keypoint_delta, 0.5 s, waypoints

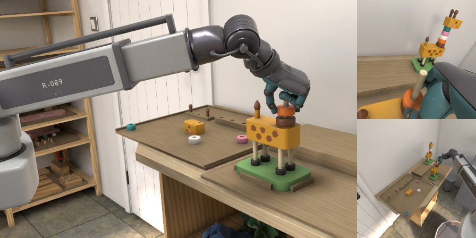R 234 255 930, 2 91 41, 100 -1 -3, 16, tips 15 20 122, 15 70 123, 7 32 70, -8 29 65, -17 31 57. Base. Camera 447, -2 27 96, 100 6 0

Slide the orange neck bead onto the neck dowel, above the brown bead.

R500506500492499501507499500t500494500i500507500m500500502r500500502l500500502 B500500500
